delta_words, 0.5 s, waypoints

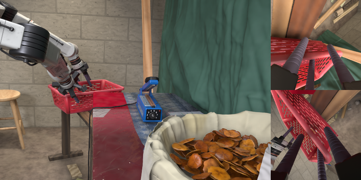R -295 403 1387, 14 67 73, 49 59 -64, 67. L -279 414 1686, 41 89 22, 29 -35 89, 64. Camera 1113, 1 25 97, 100 -6 0

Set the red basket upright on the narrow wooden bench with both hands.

R left 8 up 53 near 45 tipaway 0 open 9 L left 26 up 68 near 14 tipaway 0 open 13
